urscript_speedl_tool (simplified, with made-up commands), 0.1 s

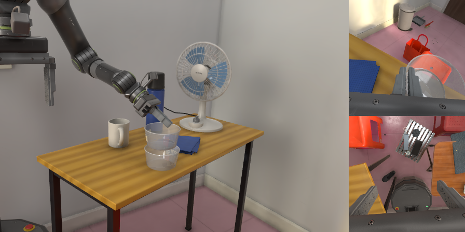R -285 146 549, 0 100 0, -75 0 -66, 110. L -3 303 988, 77 58 -28, -27 -11 -96, 4. Camera 436, 2 27 96, 100 -6 0

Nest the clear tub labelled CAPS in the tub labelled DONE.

right: speedl(in_tool([0.000, 0.000, 0.000, 0.00, 0.00, 0.00]), a=5)
right: rq_move(0)
left: speedl(in_tool([0.000, 0.000, 0.000, 0.00, 0.00, 0.00]), a=5)
left: rq_move(242)
